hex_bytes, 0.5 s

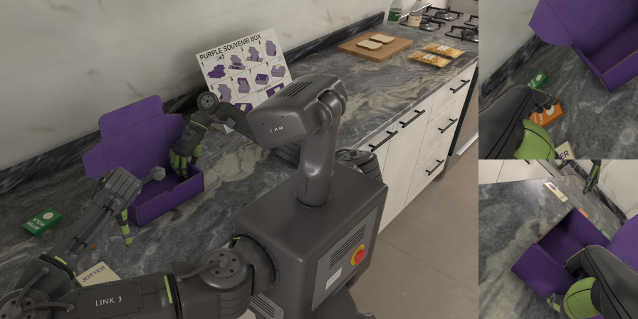R -158 813 1105, -8 99 -11, -59 -14 -80, 4, tips 16 37 124, 21 58 125, 4 56 125, -12 53 122, -28 53 109. L -298 741 779, -1 100 0, 70 1 -71, 96, tips 15 12 123, 21 -105 124, 4 -106 125, -12 -107 122, -27 -101 104. Base. Camera 1759, 0 57 82, 100 0 0

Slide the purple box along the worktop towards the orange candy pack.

800800800800800800E148166D286280F8D583D7FB8628167F68618117FF830805800800800800800800000800800800800800800800800800800800800800800800800800800
